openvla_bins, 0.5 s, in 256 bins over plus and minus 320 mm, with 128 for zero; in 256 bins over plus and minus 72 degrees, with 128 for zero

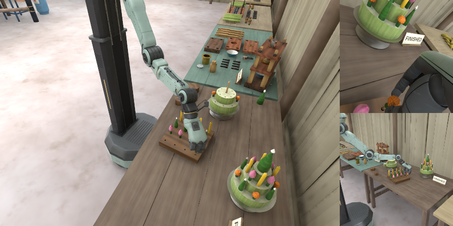R 132 171 958, -2 75 66, 29 63 -72, 8, tips 19 36 149, 21 74 150, 8 53 81, -13 49 73. Base. Camera 847, 2 -75 -66

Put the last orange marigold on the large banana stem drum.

144 85 122 129 113 116 0 128 128 128 128 128 128 128 128 127 128 128 127 128 128 128
